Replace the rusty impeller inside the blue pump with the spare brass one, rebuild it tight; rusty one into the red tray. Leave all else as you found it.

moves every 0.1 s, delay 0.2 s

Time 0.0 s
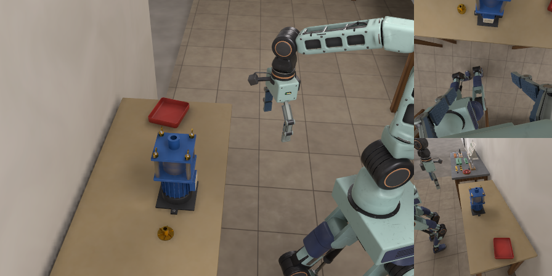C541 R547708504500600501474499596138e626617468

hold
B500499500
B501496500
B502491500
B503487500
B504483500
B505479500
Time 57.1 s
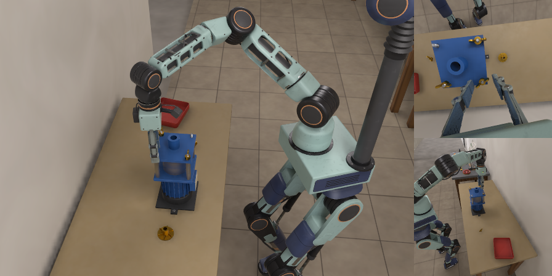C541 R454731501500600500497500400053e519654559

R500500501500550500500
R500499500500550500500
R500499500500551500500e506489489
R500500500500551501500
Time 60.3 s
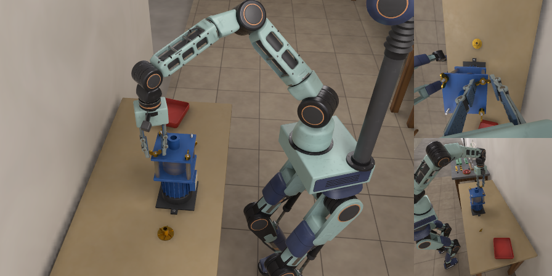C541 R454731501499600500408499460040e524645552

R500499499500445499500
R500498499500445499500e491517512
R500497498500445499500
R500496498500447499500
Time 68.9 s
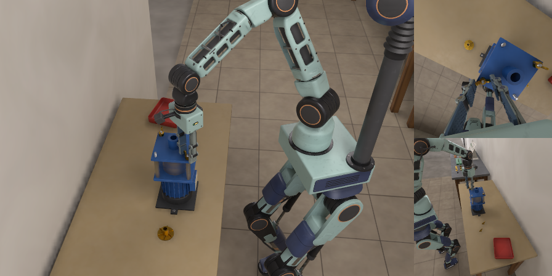C541 R480732499500600500431499572040e546628547

R500501499500446498500
R500501499500446498500
R500501499499446498500e483522523
R500501498499445498500
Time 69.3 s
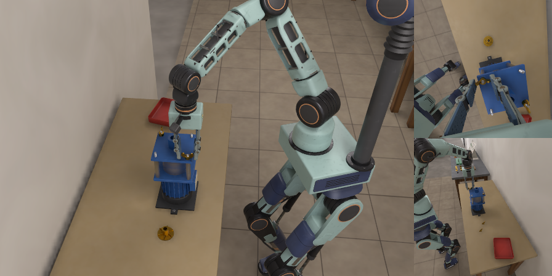C541 R480732499499600501400499498040e540634557

R500501498500446498500
R500501498500445498500e482526517
R500501498500446498500
R500501498500446498500
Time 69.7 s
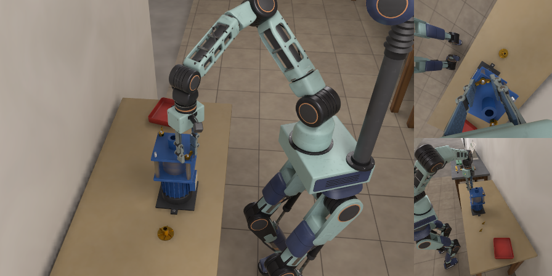C541 R480732499499600500442499419040e533646568

R500501497500445499500e483526511
R500501497500447499500
R501500497500454499500
R501500497500463499513
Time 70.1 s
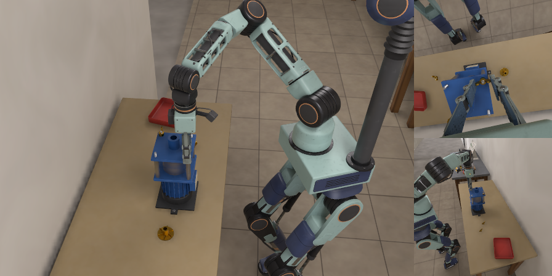C541 R480732499499600500510500401040e528654573

R501500498500479499500
hold
R500501499500499500500
R500501500500503500500e499502500
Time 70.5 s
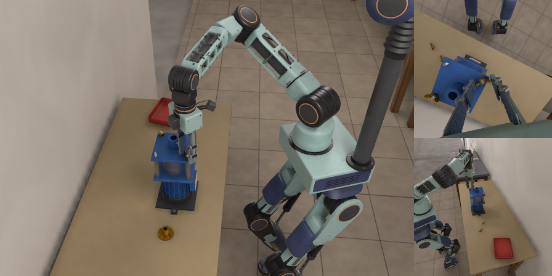C541 R480732498500600500560500420051e524660575

R500501500500517500500e502496498
R500500500500534500500
R501499500500546501500
R501500500500551501500e512478491
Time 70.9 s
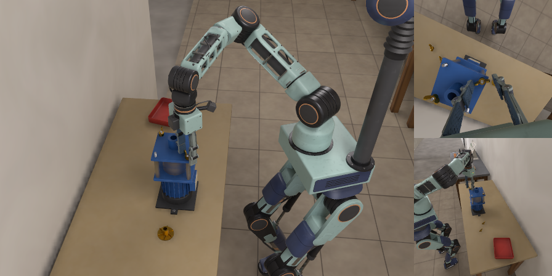C541 R480732498500600500551500414053e524660574

R500500501500553500500
R500500501500554500500
R500500500501555501500e514478485
R500500500501554501500
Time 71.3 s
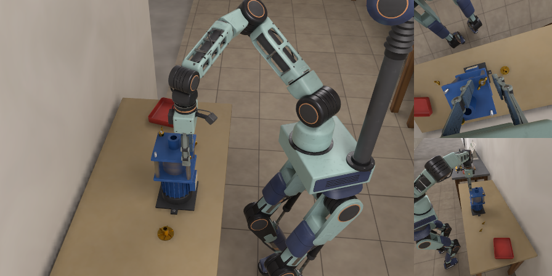C541 R480732498500600500479500402053e529650570

R500500501500553500500
R500499501500554500500
R500499500500555501500e514480481
R500499499500554501500
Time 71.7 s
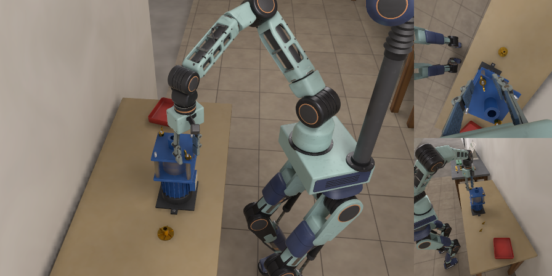C541 R480732499500600500415500448053e536641563

R500500500500554501500
R500500500500554501500
R500499500500555500500e511488480
R500499500500553500500
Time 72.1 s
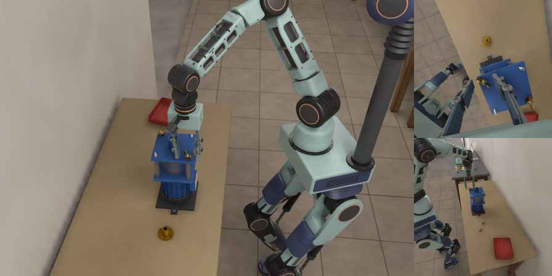C541 R480732498500600500407500538053e543630551

R499500501500554501500
R500500500501554501500e508492482
R500499500500554500500
R500500501500554500500
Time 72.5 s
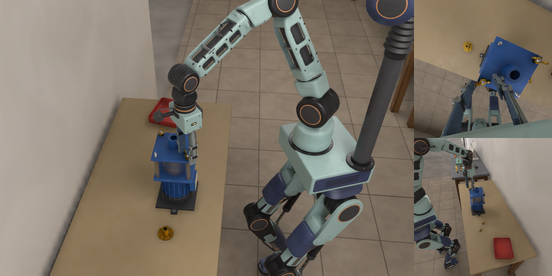C541 R480732499500600500455500589053e547627544

R500500500500554500500
R500500499500554501500e505496488
R500499500501555501500
R500499501501555500500
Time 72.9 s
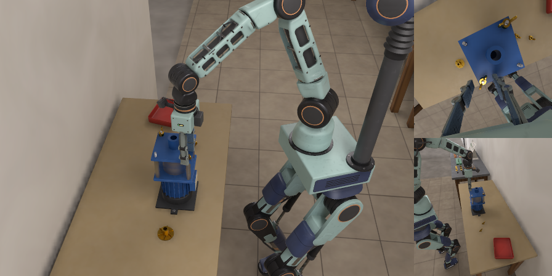C541 R480732498500600500544500590053e550624536

R500500500500554500500
R500500500500553501500
R500500500500554501500e503498494
R500500500500555500500
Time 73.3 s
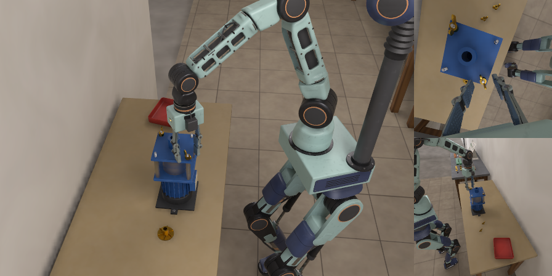C541 R480732498500600500593500538053e551623533

R500500500500555500500
R500500500500553501500
R500500500500545501500
R500500500500536500500
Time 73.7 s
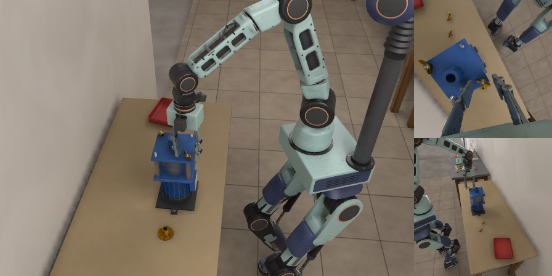C541 R480732498500600500586500449053e553622528

R500500500500520500500
R500500500501508500500
hold
R500500500500499500476
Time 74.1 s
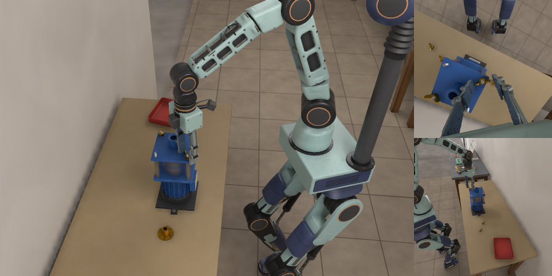C541 R480732498500600500556500417053e553622527

hold
hold
hold
hold
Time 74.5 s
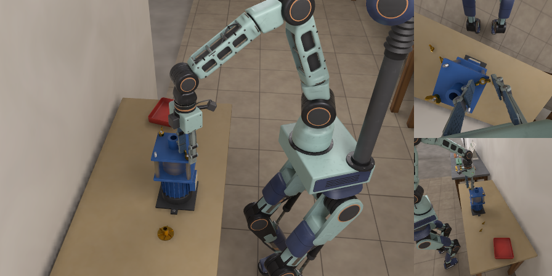C541 R480732498500600500556500417043e553622527

hold
hold
hold
R500500500500483499500
R500500500500465499500e497502507
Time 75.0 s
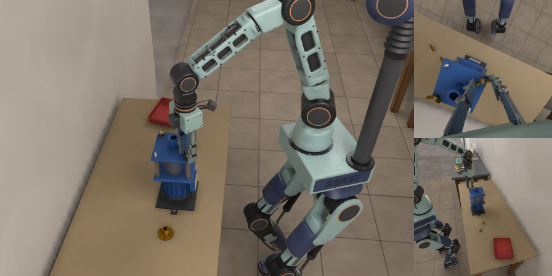C541 R480732499500600500556500417040e554622527

R500500500500454499500
R500500500499449499500
R500500500499446499500
R500500500499446499500e496502510
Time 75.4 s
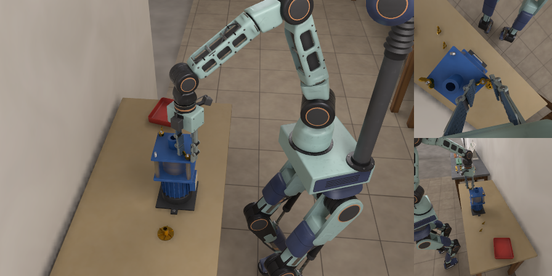C541 R480732499500600501586500449040e553622529

R500500500500446499500
R500500500500446499500
R500501500500446498500
R500501500500446498500e492504513
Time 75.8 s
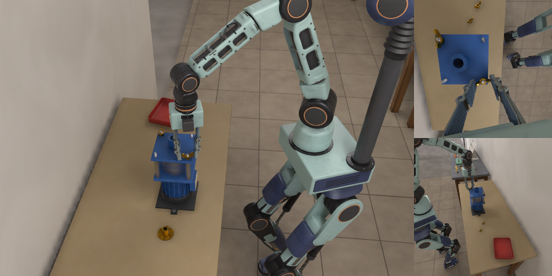C541 R480732499499600500596501528040e552623532

R500501500500445499500
R500501500500445499500
R500501499501446499500e491506515
R500501499501445499500
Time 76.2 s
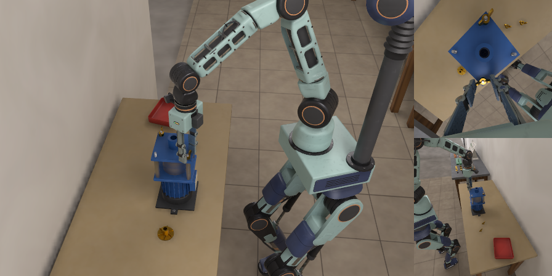C541 R480732499499600499536501593040e550624538

R500501499500446499500
R500501499500446499500e490509518
R500501499500445499500
R500501499500445499500
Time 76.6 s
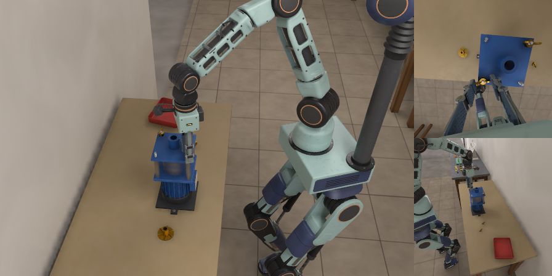C541 R480731499500600500465500594040e548626543

R500501499500446499500e487514522
R500501499499446499500
R500502499499445499500
R500502498499446499500e484519523
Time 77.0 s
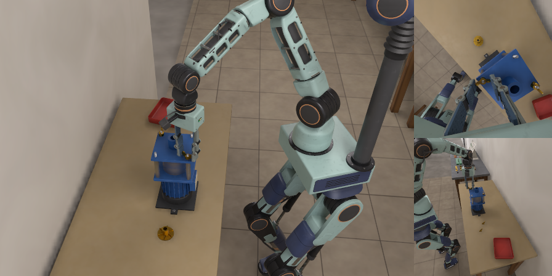C541 R480731499499600501404499528040e542632554

R500502498500446498500
R500502498500445498500e482524522
R501502498500446498500
R501502498499446498500
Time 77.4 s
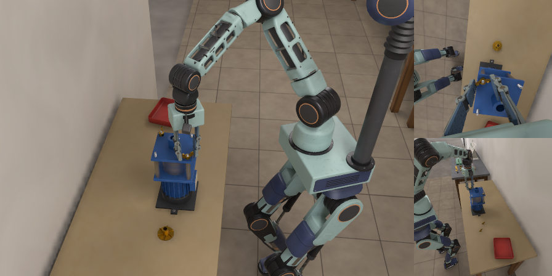C541 R480731499499600500409499458040e538638561

R501502498500445498500e482526517
R501501498500446498500
R501501498500446499500
R501501498500446499500
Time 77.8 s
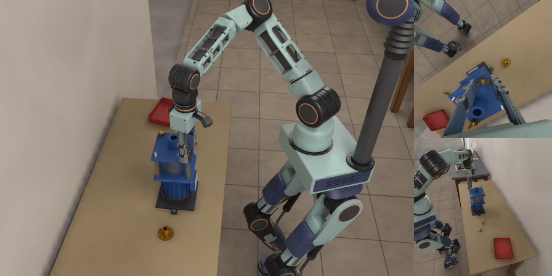C541 R480731499499600500469500405040e531648570

R501501498500454499500e486523507
R501501498500464499513
R501501498500479499500
hold
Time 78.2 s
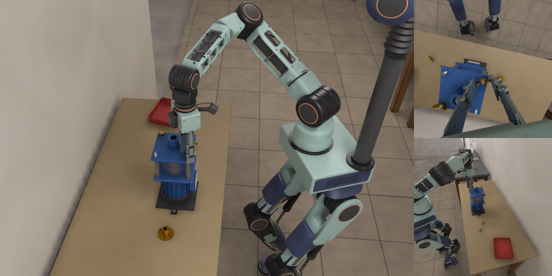C541 R480731499500600500549500413040e525660575

hold
hold
hold
R500501500500500500500
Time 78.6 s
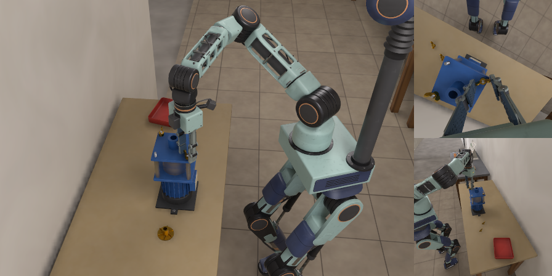C541 R480731499500600500560500420047e524661575

hold
R500500500500503500500
R500500500500517500500
R500500500500533500500
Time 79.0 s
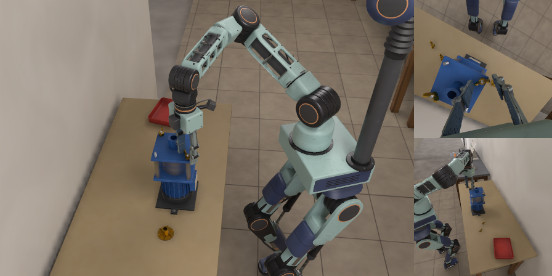C541 R480731499500600500560500420053e524661575

R500500500501545500500e510482492
R500500500501552501500
R500500500500554501500
R500499501500555501500e514477489
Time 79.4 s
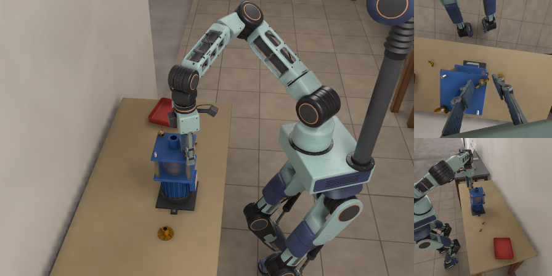C541 R480732498500600500510500401053e528653571

R500500501500554501500
R500500500500554500500
R500500500500554500500
R500499500500555501500e514480482
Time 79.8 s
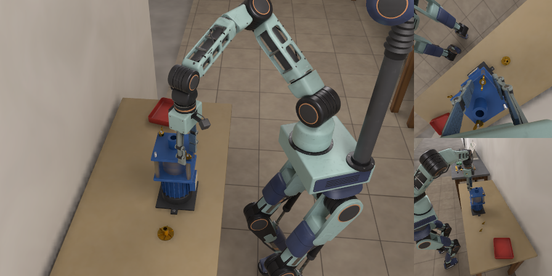C541 R480732499500600500442500419053e533645567

R500499500500554501500
R500500500500553501500
R500500500500553500500
R500500500500555500500e512486479
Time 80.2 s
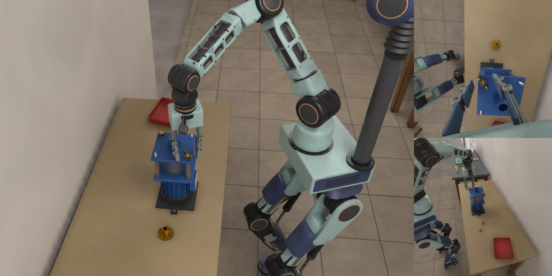C541 R480731499500600500401500487053e539636559

R500499500500555501500
R500499500501554501500
R500499500501554500500e508491482
R500500500500554500500
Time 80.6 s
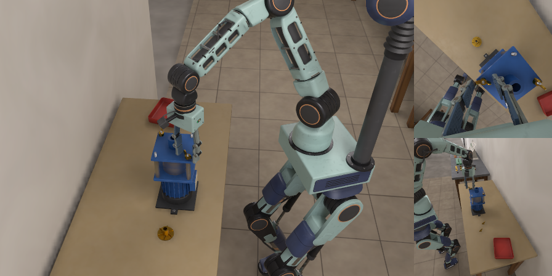C541 R480731499500600500430500571053e546628546

R500500501500554501500
R500500500500554501500
R500500500500553500500e505496488
R499500500500553500500
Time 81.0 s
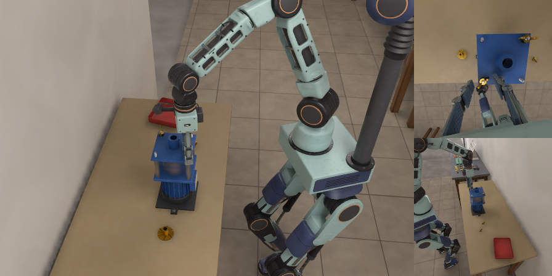C541 R480731499500600500505500600053e549625539

R500499500500554501500
R500499500501554501500
R501500500500554500500e502498493
R500500500500554500500
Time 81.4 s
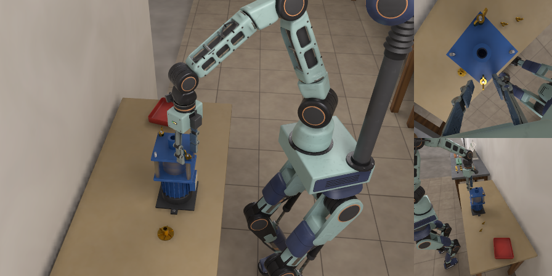C541 R480731498500600500568500573053e551623535

R500500500500555500500
R500500499500555501500
R500500500500555501500
R500499501500552500500
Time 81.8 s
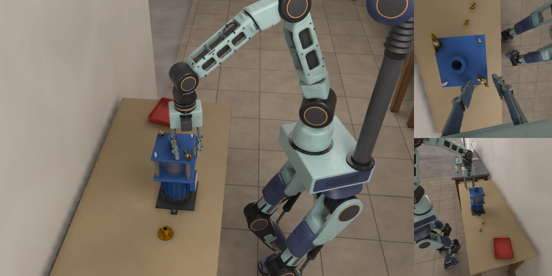C541 R480731498500600500600500500053e552623531

R500500500500545500500
R500500500501536500500e500501499
R500500500501521500500
R499500500500507500500
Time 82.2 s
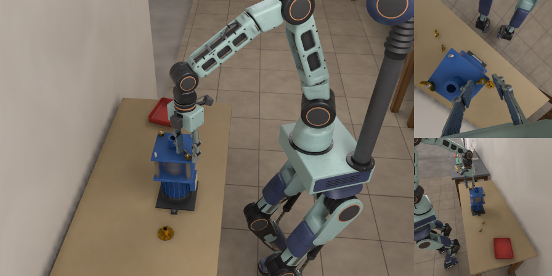C541 R480731498500600499572500430053e554622528

hold
R500500500500499500476
hold
R500500500500500500500
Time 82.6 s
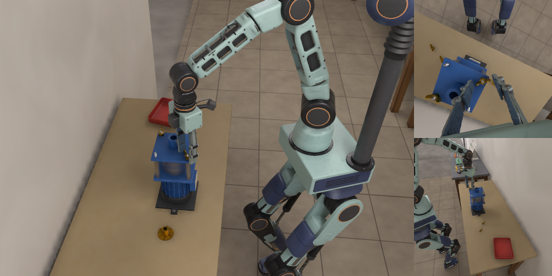C541 R480731498500600500557500418053e553622528

hold
hold
hold
hold
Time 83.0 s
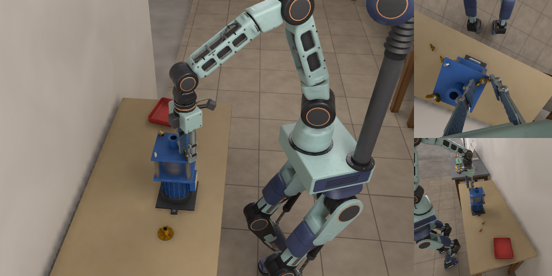C541 R480731499500600500557500418040e553622528

hold
R500500500500483500500
R500500500500465500500
R500500500500453500500
R500500500500448499500
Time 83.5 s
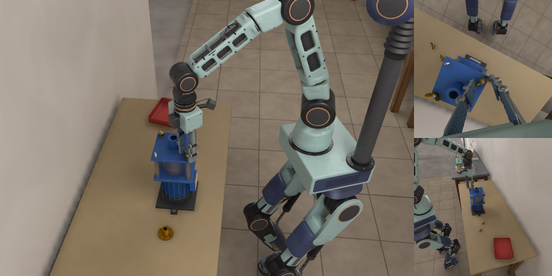C541 R480731499500600500571500429040e553622528

R500500500500447499500
R500501500500446499500e496502510
R500501500499446499500
R500501500499446499500
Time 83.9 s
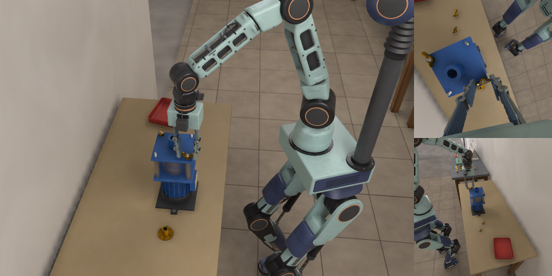C541 R480731499500600500600500499040e552623531

R500501500500447499500
R500501500500445499500e493504512
R500501500500445499500
R500501500500445499500
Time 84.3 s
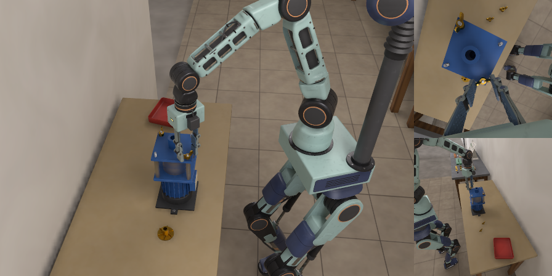C541 R480731499499600500569501572040e551623535

R500501499501445499500e491506515
R500501499501445499500
R500501499500447499500
R500501499500446499500e491508518
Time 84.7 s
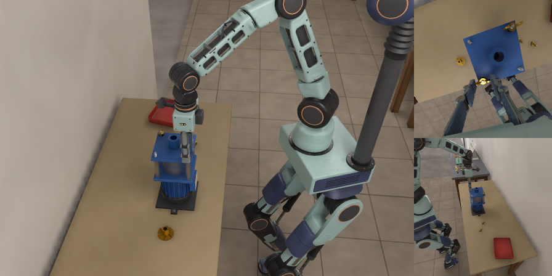C541 R480731499500600500504500600040e549625540

R500501499500445499500
R500501499499445499500
R500502499499445499500e487514524
R500502499499445499500
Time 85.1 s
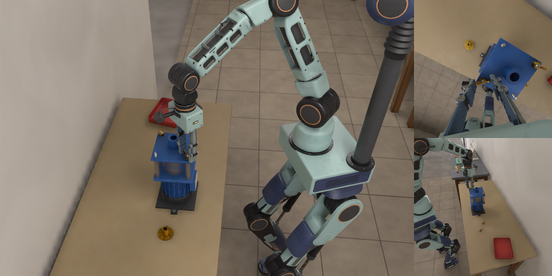C541 R480731499500600501430499572040e546628547

R500502498499445499500
R500502498500445499500e484520524
R500502498500445498500
R500502498499446498500
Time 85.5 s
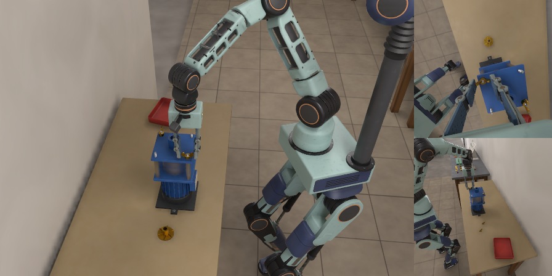C541 R480731499499600500400499498040e541633556

R501502498499445498500
R501502498500446498500e482525519
R501502498500445499500
R501501498499445498500
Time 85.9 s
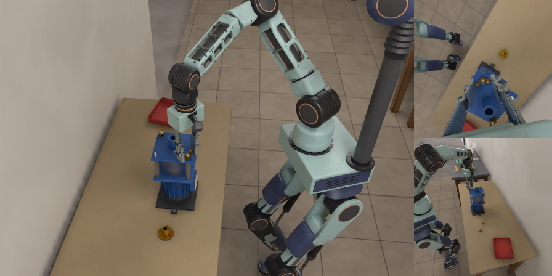C541 R480731499499600500433500425040e535642565

R501501498499445498500
R501501498500447499500e485526511
R501501498500454499500
R500501498499463499513
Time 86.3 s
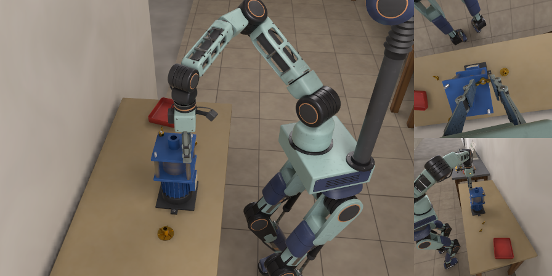C541 R480731499500600500519500402040e527655573

R501501498499479499500
hold
R500501500500499500500
R500501500500502500500
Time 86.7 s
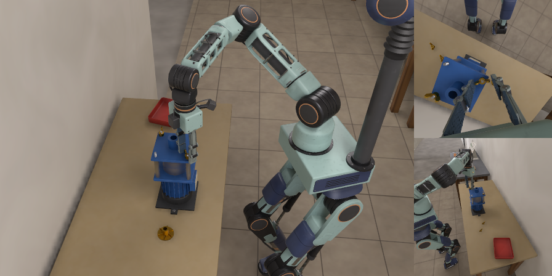C541 R480731498500600500559500419053e524660575

R500500500500515500500
R500500500500530500500
R500500500500541500500e508484493
R500500501501547501500
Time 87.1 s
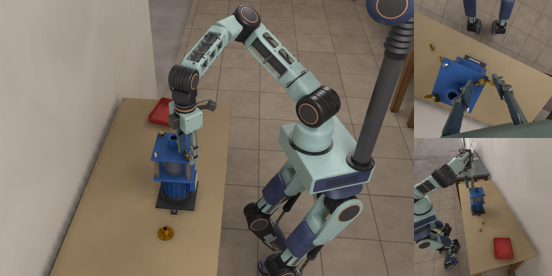C541 R480731498500600500552500415053e525659574

R500500500501550501500
R500500500500549501500e512480489
R500499500500549500500
R500500501500550500500
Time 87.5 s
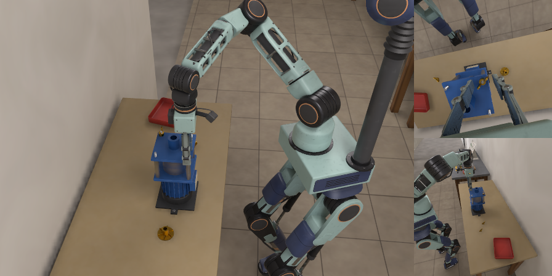C541 R480731498500600500478500402053e531648569

R500500500500550501500e514480486
R500500500500549501500
R500499501500550501500
R500499500500549500500
